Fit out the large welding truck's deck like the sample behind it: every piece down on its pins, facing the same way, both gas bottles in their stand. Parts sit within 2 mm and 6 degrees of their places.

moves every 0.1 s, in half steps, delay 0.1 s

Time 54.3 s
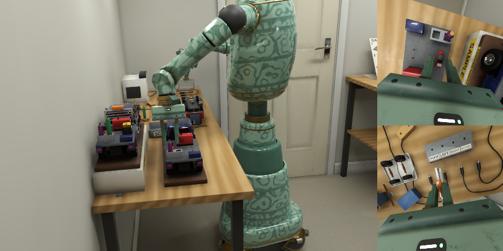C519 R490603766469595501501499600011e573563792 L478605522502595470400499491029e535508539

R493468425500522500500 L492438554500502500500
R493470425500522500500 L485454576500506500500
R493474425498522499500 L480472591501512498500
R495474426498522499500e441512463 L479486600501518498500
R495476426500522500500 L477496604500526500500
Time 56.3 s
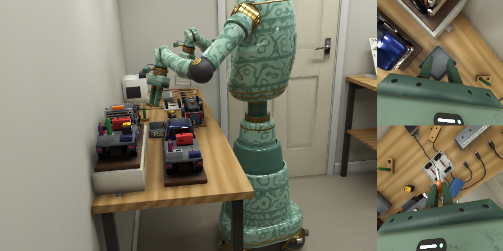C519 R486589724471595512536499593011e537559777 L454600623473595482447500585035e507557571

L477510599501538503500e476532572
L477510599502536501500e477530573
L479512600502536501500
L476514601501534503500
L474518604501530503500
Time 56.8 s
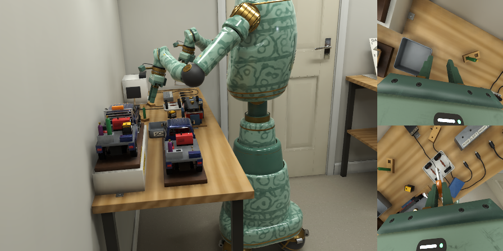C519 R486589724471595512536499593011e537559777 L448603650467594492478500598035e500564591

L474520602502522501500
L477522589502514501500
L478524572502508501500
R501498498 L482526548502504501500
L486524526
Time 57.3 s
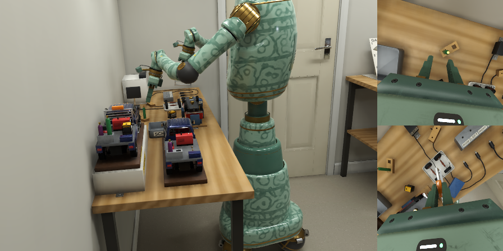C519 R486588724471595512536499593011e537559777 L442609672466594496491501600035e496564610

L491516511
L498508503
L500504500
hold
hold
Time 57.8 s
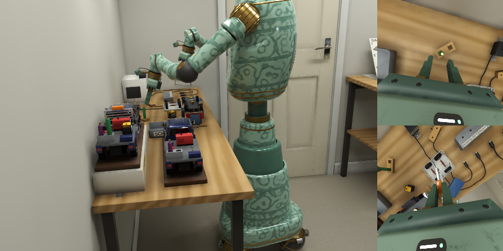C519 R486588724471595512536499593011e537559777 L441612674466594497491500600035e496564612

hold
L496510500500500500495
L487524501500500500491
L483538501
L480546502500500500497
L486542500
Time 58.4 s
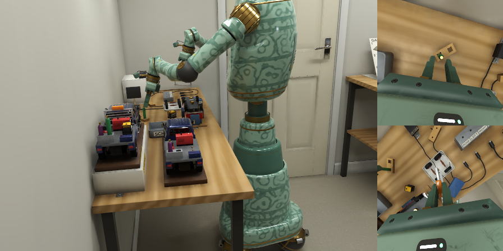C519 R486588724471595512536499593011e537559777 L438618674466594497491500600023e496564615

L489528498
L494516498
L497508501
hold
hold
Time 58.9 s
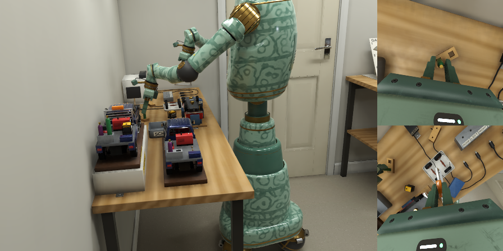C519 R486588724471595512536499593011e537559777 L435624674466594497491500600023e496565617

L501498498500500500486
hold
hold
hold
hold
hold
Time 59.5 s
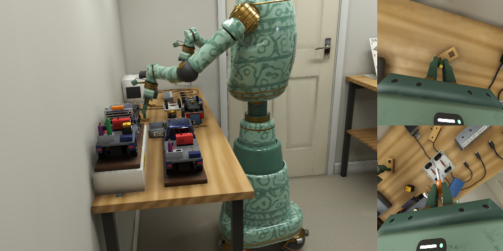C519 R486588724471595512536499593011e537559777 L435624674466594497491500600013e496565617

R502494494 L500496500
R501486487 L500492500
R501476472e468468494 L502478501
R503466462498502499500e453448492 L504464498
R503458454e447444486 L511444490500504500500
R503458454e448442481 L523430482500512500500
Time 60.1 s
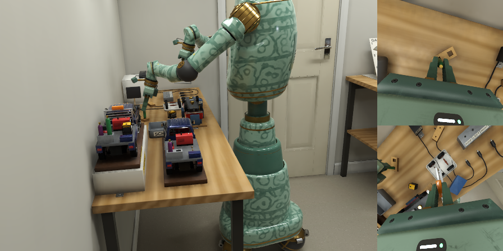C519 R486583717471595512537500593011e527550774 L436618674466594497491500600013e495563614

R501468465e459448486 L534422472500522500500
R502480478e475462491 L543420466500532500500
R502490489 L550420463500538500500
R502496497 L551424461498538499500
L551426461499536497500
